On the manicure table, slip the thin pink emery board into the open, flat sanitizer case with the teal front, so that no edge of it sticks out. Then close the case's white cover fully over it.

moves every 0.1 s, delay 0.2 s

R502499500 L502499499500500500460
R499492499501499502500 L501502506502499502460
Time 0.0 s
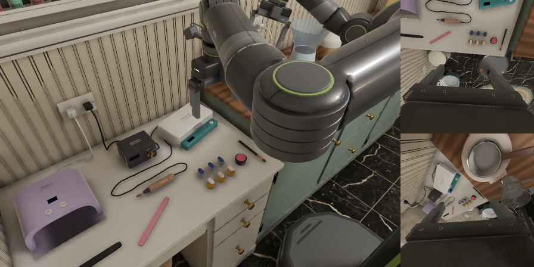C542 R556605489471591472596528492110e629586469 L510598383500600500580500561110e528547312

R494480497502499505500 L500507517505498504460
R490467495504498508500 L499512529507497506500
R487458494505497511500 L498516539509496508460
R487455493505496512500 L498518544510496508469
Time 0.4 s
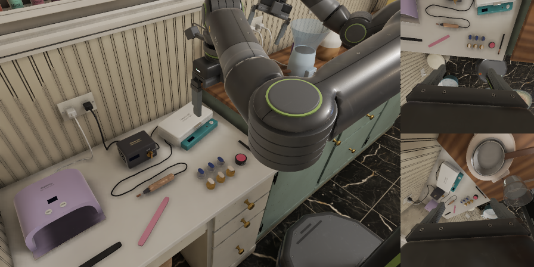C542 R553597488465590475594535495110e627584469 L509602390495600506578500563089e528560316

R489454492505496512500 L498519546510495508500
R492460492504496510500 L498518545509495508500
R495469492503497508500 L498518544507495507500
R498481495502498505500 L498519544506495506500
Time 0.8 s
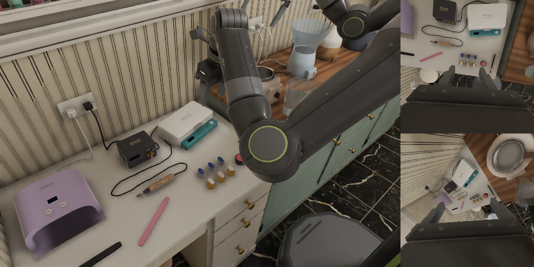C542 R547578485451585479586550504110e624579469 L507610410483596520573499568058e533588335

L498519544505495505500
R501499499 L498519544504496505500
L498519543503496504500
L498519541502497504500
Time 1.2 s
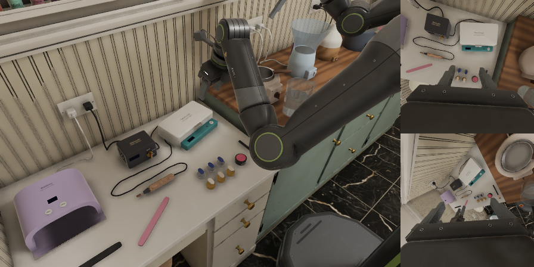C542 R546574483448583480584554506110e623577469 L506619430474593526568499573058e544606358

L498518540501498504500
L499515533501498503500
L499511525
L499507514
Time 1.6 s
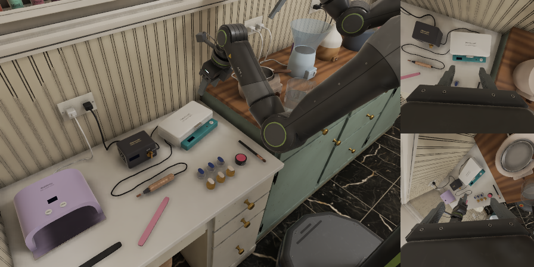C542 R546574483448583480584554506110e623577469 L505627448469591526565500576058e554611376

R502499499
hold
L501499499500500501500
hold
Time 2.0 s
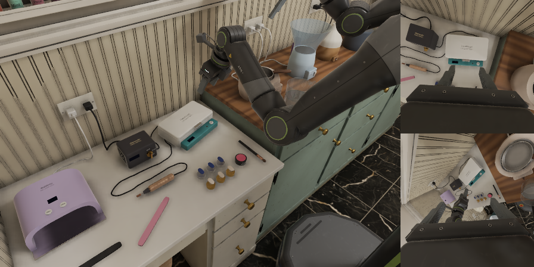C542 R546574483448583480584554506110e623577469 L505629452469591527565500576058e555611380

hold
hold
hold
R503498499 L502498499
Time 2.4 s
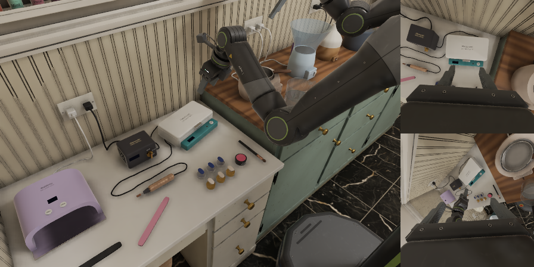C542 R546574483448583479584554506110e623577469 L505629452468591527565500576058e556611380

R504498499
hold
L502498500
hold
R501500500 L502499500
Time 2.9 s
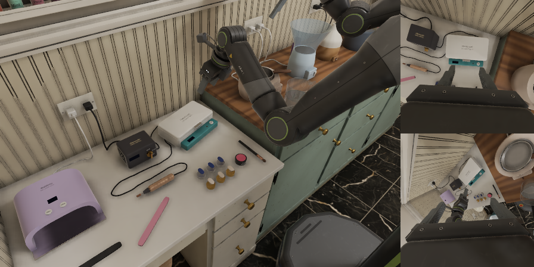C542 R547574483448583480584554506110e623578469 L505629451468591527565500576058e556611380

R502503500e500502502 L502503499e499503502
R502509499e500509502 L502510499e499510502
R502516499e500516502 L501516500e498516502
R501521500e500520501 L501521500e499519502
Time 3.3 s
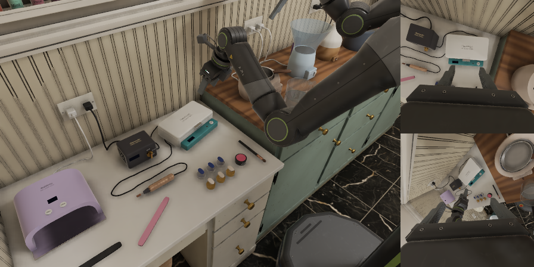C542 R547576483448583480584554506110e623580469 L505631451468591527565500576058e556614380

R501526500e501523499 L501525500e501521501
R502524499e501522500 L502523500e501521501
R503520499e500520501 L502520500e499520502
R503518500e500519502 L502519500e499519502
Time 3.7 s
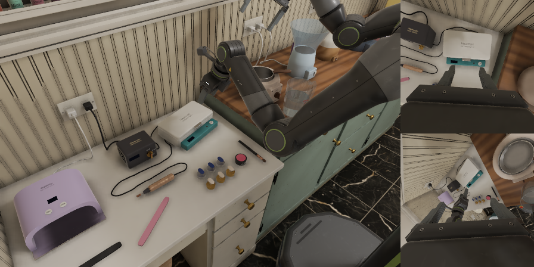C542 R547587483448583479584554506110e623590468 L505642452468591527565500576058e556623380

R502519500e500518502 L501518499e499519502
R501518500e500518502 L501518499e498519502
R501519500e500518502 L501519500e498519502
R502519500e500519502 L501518500e499519502
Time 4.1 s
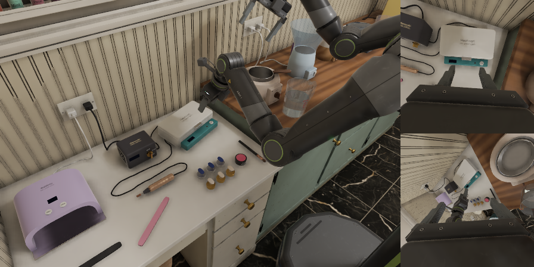C542 R547596483448583480584554506110e623599468 L505651451468591527565500576058e556632380

R502519500e500519502 L502518500e499519502
R502518499e500518502 L502518500e499519502
R502515499e499516503 L501515500e498518502
R502510499e499512504 L501509499e496514503
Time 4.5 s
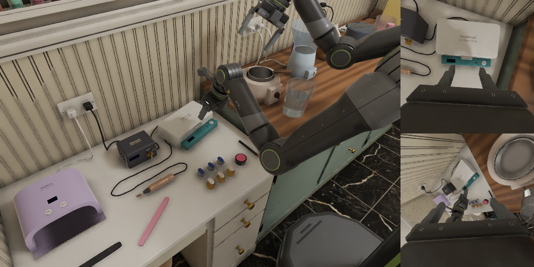C542 R547605483448583480584554506110e623608468 L505660452468591527565500576058e556641380

L501503499
hold
L502499500
hold
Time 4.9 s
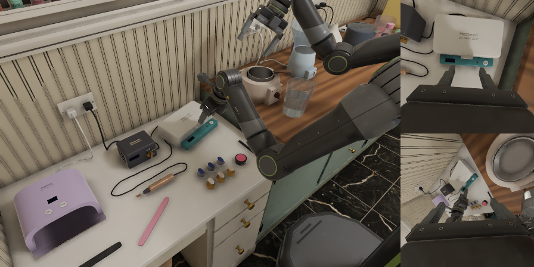C542 R547607483448583480584554506110e623611469 L505662452468591527565500576058e555645380

hold
L497508503
L493516505
L492520506
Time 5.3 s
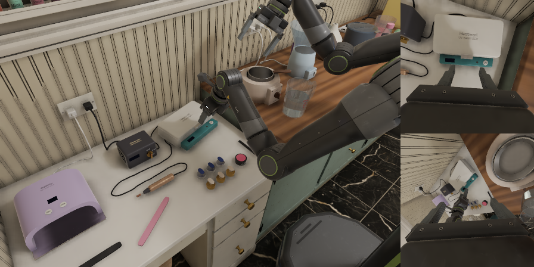C542 R547607483448583480584554506110e623611469 L504664452468591527565500576058e556645380

L492520507
L494518506
L495515505
L496513504
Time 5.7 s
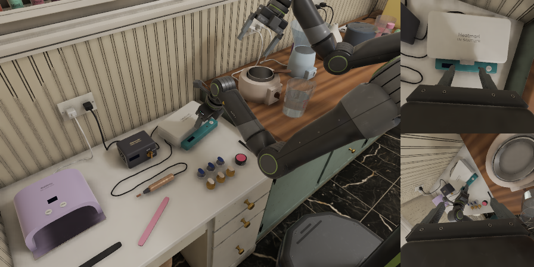C542 R547607483448583480584554506110e623611469 L500673455468591526565500576058e556645382

L497511503
L499506502
hold
hold
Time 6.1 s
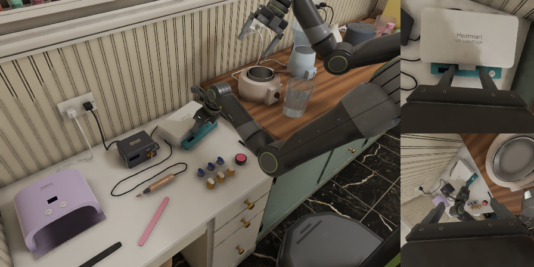C542 R547607483448583480584554506110e623611469 L499679457468591526565500576058e557645383

L501499499
L501499499500500500479
hold
hold
hold
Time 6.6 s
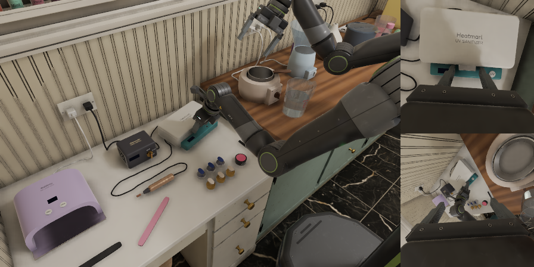C542 R547607483448583480584554506110e623611469 L498679457468591527565500576056e557645383

hold
R502499500 L502499500
L502498500
L501490501
L500480502501500501500
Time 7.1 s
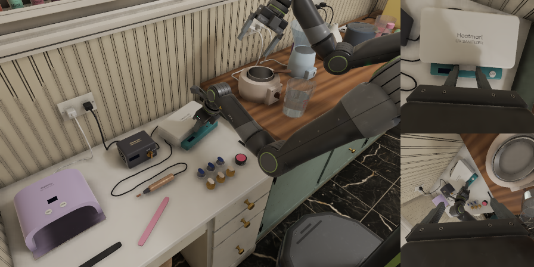C542 R547607483448583480584554506110e623611469 L498678457468591527565500576040e557645383

L497473503502500502500
L495471505501500502500
L492469507501500502500
L489468510
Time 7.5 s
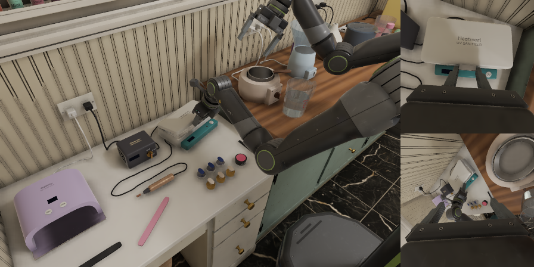C542 R547607483448583480584554506110e623611469 L497669458467590528564500576040e553642384

L486470512501500502500
L484472514502500502500
L482475516502500502500
L480479518501500502500
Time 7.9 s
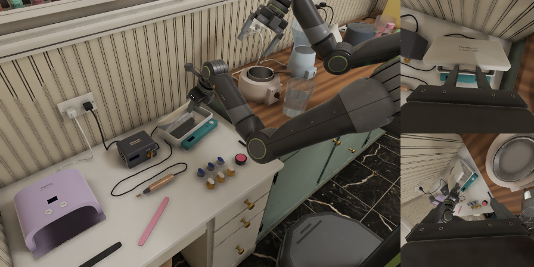C542 R547607483448583480584554506110e623611469 L490656463465589529564500576040e546635390

L478482520501500502500
L477485521502500502500
L478490519502500502500
L480493518
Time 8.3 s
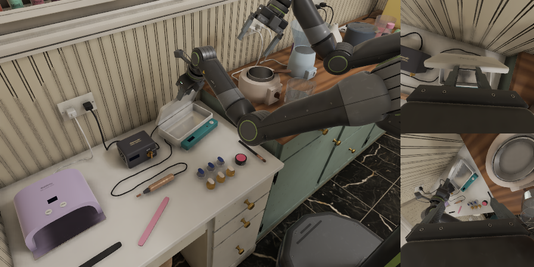C542 R547607483448583480584554506110e623611469 L480648472463588531564500576040e540625399

L483496516501500502500
L486498512502500502500
L493499506
hold
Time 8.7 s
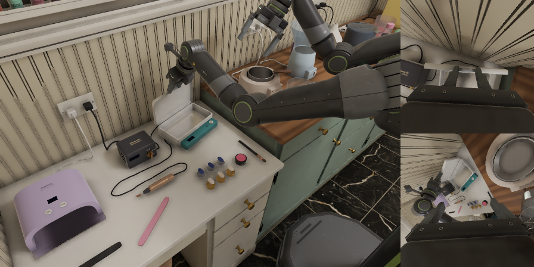C542 R547607483448583480584554506110e623611469 L472647480462587532565500576040e538616406

hold
hold
L502499499500500501508
hold
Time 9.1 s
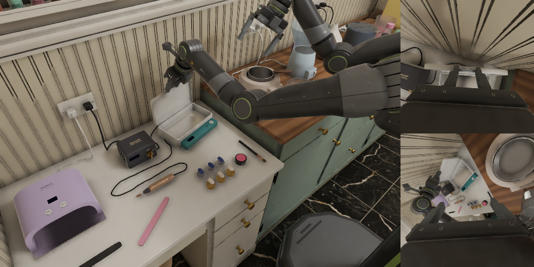C542 R547607483448583480584554506110e623611469 L471647480461586533565500576040e538615406

hold
hold
hold
hold
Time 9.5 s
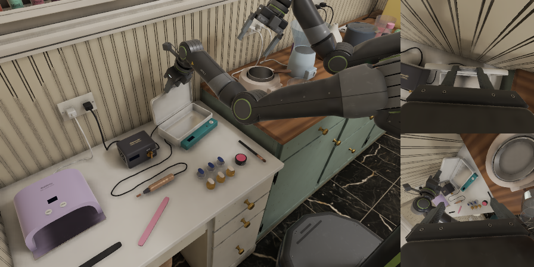C542 R547607483448583479584554506110e623611469 L471647480461586533565500576048e538616406

L504493497
L509483491499501500500
L510482479497505499500
L507492464494509498500
L502503455491513497500
L500510453489515497500
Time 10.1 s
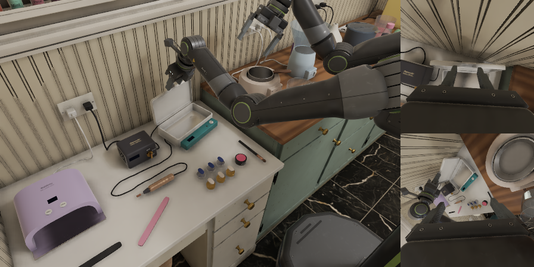C542 R547607483448583479584554506110e623611469 L474642473463587532568502573048e535619399

L499512452489515497500
L500512453489514497500
L500512453489514497500
L499512452489515497500
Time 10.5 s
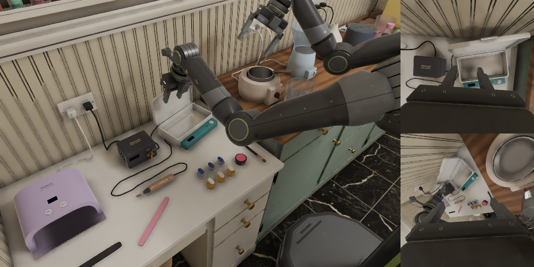C542 R547607483448583479584554506110e623611469 L473646453473593524583509555048e531621384

L499511452490515498500
L499511453490514498500
L499511453489514497500
L498511453489514497500
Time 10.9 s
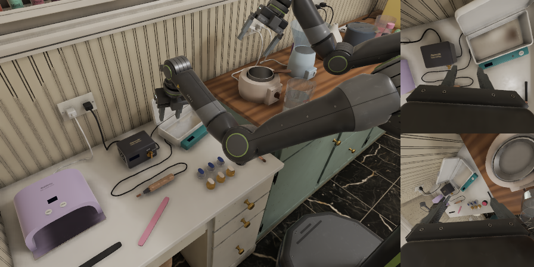C542 R547607483448583480584554506110e623611469 L472652432481597514593513533048e528622370

L498511452489514497500
L499510453490514498500
L499510452490515498500
L498511452489515497500
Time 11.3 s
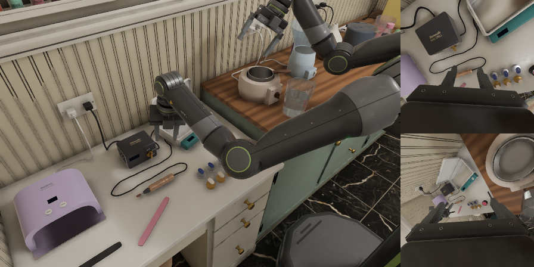C542 R547607483448583479584554506110e623611469 L470658411487599501599513509048e527621357

L498511453489514497500
L498510453489514498500
L498510453490514498500
L498509455490514498500
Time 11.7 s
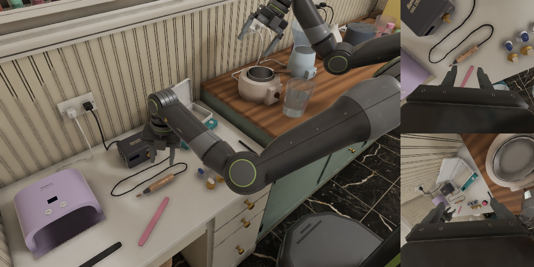C542 R547607483448583479584554506110e623611469 L469663390490599488599508485048e528619345

L498508460491512498500
L499506469493509498500
L500503482496505499500
L501500493498502500500
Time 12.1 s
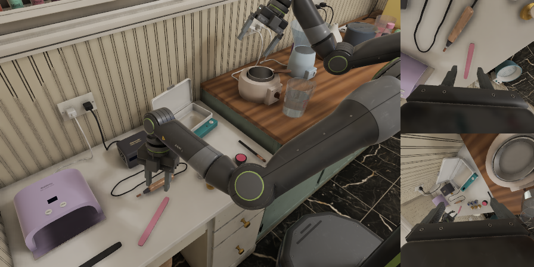C542 R547607483448583480584554506110e623611469 L467667371490597476594501465048e530618336

hold
hold
hold
L500510496
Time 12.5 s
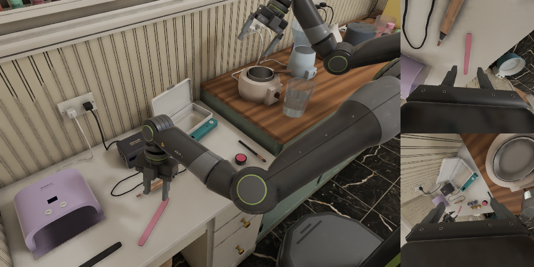C542 R547607483448583479584554506110e623611469 L467668368490596474592500462048e530618336

L498521492
L497529489
L497532488
L497529489
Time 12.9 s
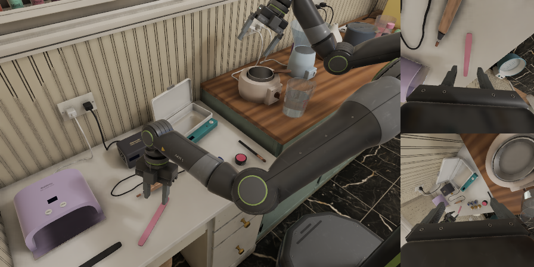C542 R547607483448583480584554506110e623611469 L466675366490596474592500462048e531621337

L498523491
L499517493
L500512495
L501505498
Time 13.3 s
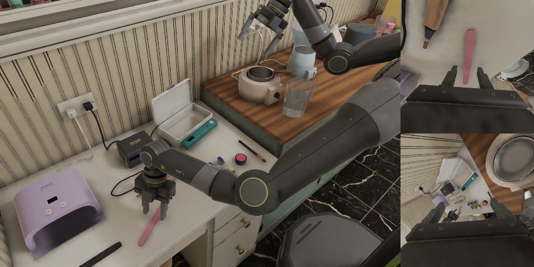C542 R547607483448583480584554506110e623611469 L464687361490596474592499462048e533624339

hold
hold
L501499500500500501460
L501499500500500500460
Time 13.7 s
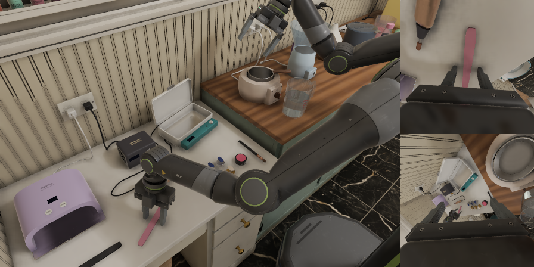C542 R547607483448583480584554506110e623611469 L464690360490596474592500462048e533625340

L502499500500500500460
L502499499500500500460
L502499499500500500472
hold
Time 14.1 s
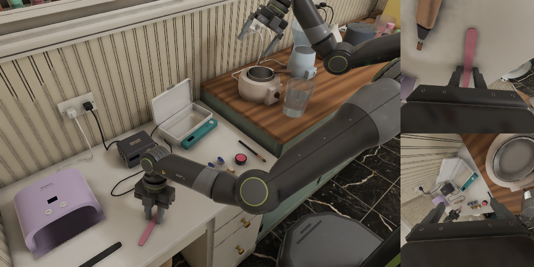C542 R547607483448583480584554506110e623611469 L464690361489596474592500462018e533625340

L502492500
L502479502
L502465506501501501500
L504456511501502501500
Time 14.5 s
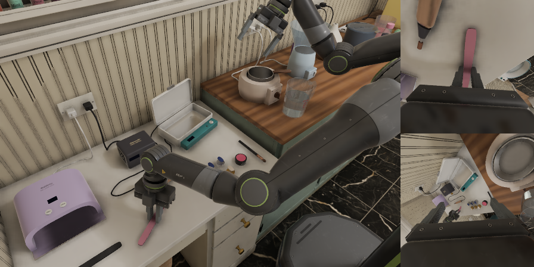C542 R547607483448583480584554506110e623611469 L464686361489596474592500462018e533623338

L507456519501502501500
L509461530501503502500
L510471540501504502500
L512484546501504502500
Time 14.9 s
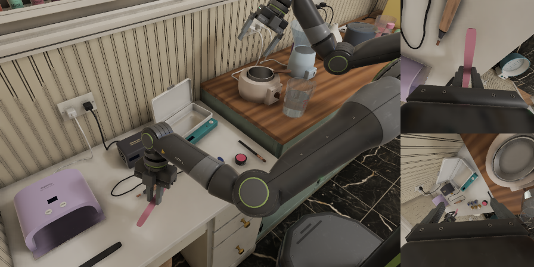C542 R547607483448583480584554506110e623611469 L466668370486596476591503458018e530618335

L514493549502503503500
L515496550502504503500
L514497550501504502500
L514498550501504502500
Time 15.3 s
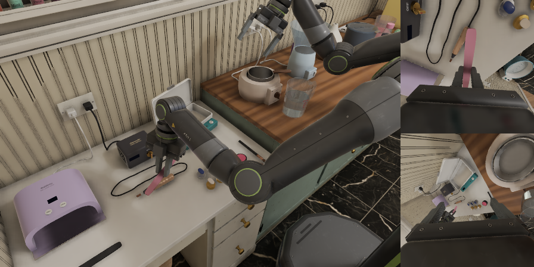C542 R547607483448583480584554506110e623611469 L472664391481596479588507453018e531625349

L514498550502504503500
L514498550502504503500
L515497550502504503500
L515497550502504503500
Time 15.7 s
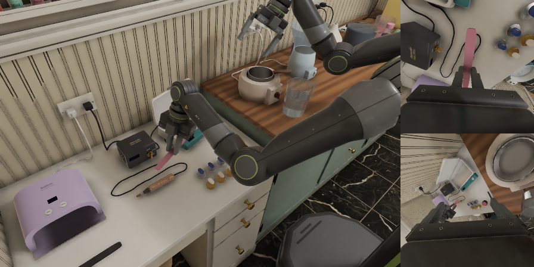C542 R547607483448583480584554506110e623611469 L477663413476596482585511448018e535630368

L514498549501504503500
L514498550501504502500
L514497550502504502500
L514497550502505503500
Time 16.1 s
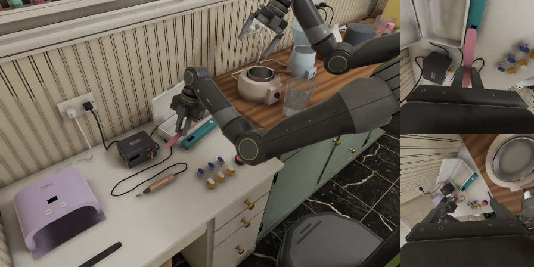C542 R547607483448583480584554506110e623611469 L483663436472595486581515443018e541632387

L514497549502504503500
L514497548502504503500
L513498541502504503500
L510498531501503502500
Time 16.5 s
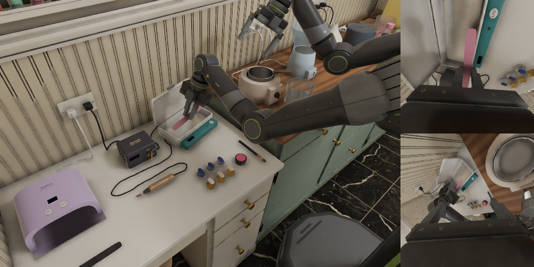C542 R547607483448583480584554506110e623611469 L489662458468594490576520439018e547628404

L506498519
hold
L502499500
hold
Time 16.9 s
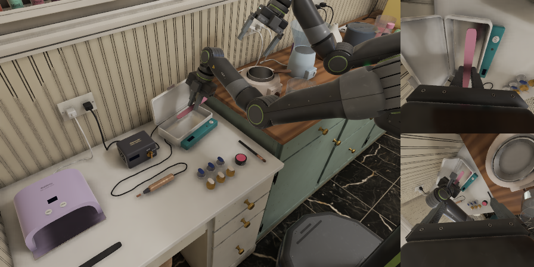C542 R547607483448583480584554506110e623611469 L492662468466594492574522437018e550624411

hold
L496507498
L491516496
L489522496
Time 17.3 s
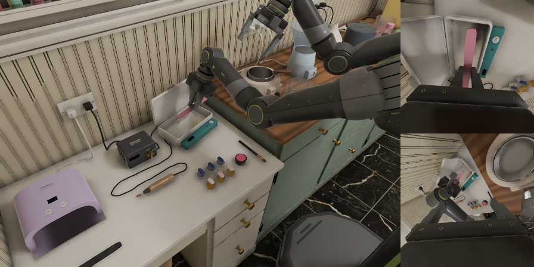C542 R547607483448583480584554506110e623611469 L491663467466594492574522437018e550624411

L489524497501500501500
L493523500
L497523501
L499521502
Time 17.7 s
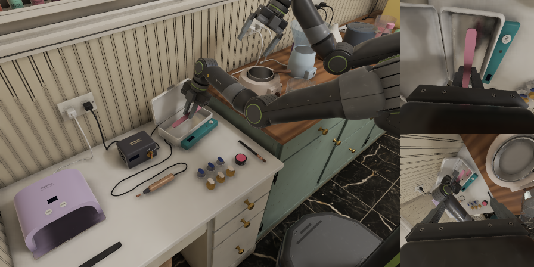C542 R547607483448583480584554506110e623611469 L486674467466594492575522437018e548623411

L499519502
L500514501
L501510499
hold
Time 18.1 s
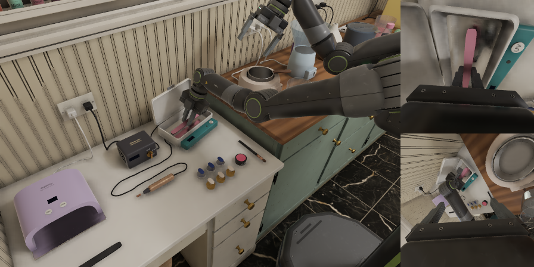C542 R547607483448583480584554506110e623611469 L484684468465593492574522437018e548620414

L502499499
L503498498
hold
hold
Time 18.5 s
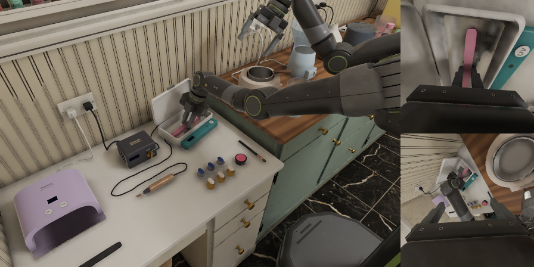C542 R547607483448583480584554506110e623611469 L484685468465593492574523437018e548619415

hold
hold
hold
L503497498
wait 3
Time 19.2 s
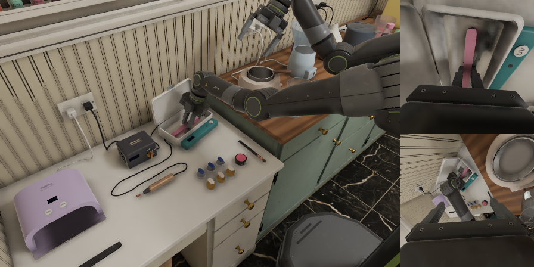C542 R547607483448583479584554506110e623611469 L485685468465593492574522437018e549620414

L502498499500500500514
hold
hold
hold
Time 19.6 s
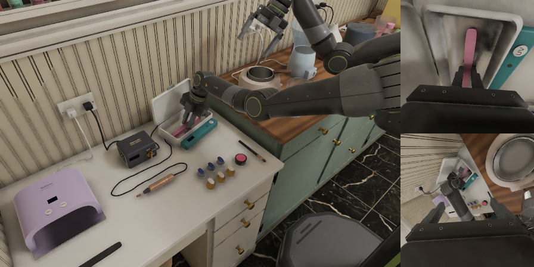C542 R547607483448583480584554506110e623611469 L485685468465594492574522437018e548620414

hold
hold
L503492498
L504480497
L505470496501500500500
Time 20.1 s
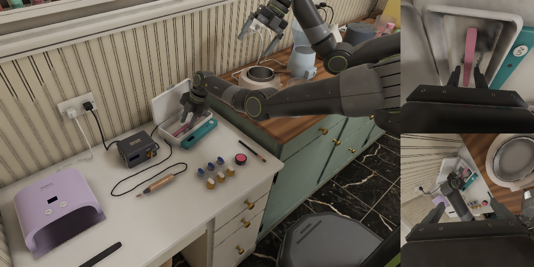C542 R547607483448583480584554506110e623611469 L485685468466594492574522437032e549621414

L504463496502501501500
L501458499504501503500
L498455504506500505500
L495452506508501506500
